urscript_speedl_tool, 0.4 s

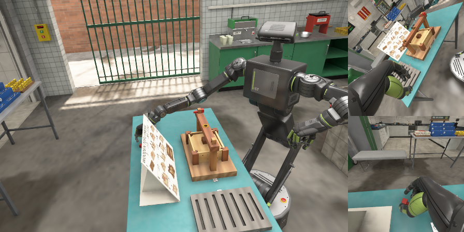R -260 853 1205, -15 82 -55, -96 0 27, 17, tips 15 24 124, 15 69 125, 6 43 74, -10 40 66, -21 39 60. L 472 593 752, -1 100 0, 92 0 -39, 19, tips 15 -30 125, 24 -64 126, 6 -64 125, -10 -41 66, -22 -39 59. Base. Camera 903, -3 49 87, 100 6 0

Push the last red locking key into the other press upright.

speedl(in_tool([-0.030, 0.005, 0.053, -0.01, 0.00, 0.02]), a=5) # right
rq_move(225) # right
set_thumb([0.000, 0.011, 0.000]) # right
set_index([0.000, -0.012, 0.000]) # right
set_middle([0.000, 0.000, 0.000]) # right
set_ring([0.000, 0.000, 0.000]) # right
set_little([0.000, 0.000, 0.000]) # right
speedl(in_tool([0.000, 0.000, 0.000, 0.00, 0.00, 0.00]), a=5) # left
rq_move(204) # left
set_thumb([0.000, 0.000, 0.000]) # left
set_index([0.000, 0.000, 0.000]) # left
set_middle([0.000, 0.000, 0.000]) # left
set_ring([0.000, 0.000, 0.000]) # left
set_little([0.000, 0.000, 0.000]) # left
set_base([0.000, 0.000, 0.000])
